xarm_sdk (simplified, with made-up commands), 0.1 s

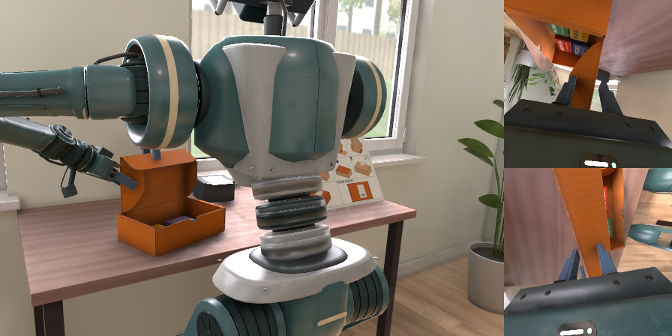R 438 96 217, -13 -4 -99, -94 -32 14, 34. L 413 174 155, 27 -77 -58, 94 33 0, 43. Base. Camera -586 423 410, 83 -52 -20, -53 -85 4
right.set_servo_cartesian([438.1, 96.3, 217.1, 172.0, 0.2, -71.0])
right.set_gripper_position(262)
left.set_servo_cartesian([412.7, 174.1, 154.5, -179.9, 54.9, 109.5])
left.set_gripper_position(331)
base.move(0.0, 0.0, 0.0)

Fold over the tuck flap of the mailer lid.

right.set_servo_cartesian([439.1, 96.9, 212.8, 172.3, 0.2, -71.0])
right.set_gripper_position(260)
left.set_servo_cartesian([405.1, 190.8, 153.9, -179.5, 54.8, 109.9])
left.set_gripper_position(389)
base.move(-0.2, -0.2, 0.0)
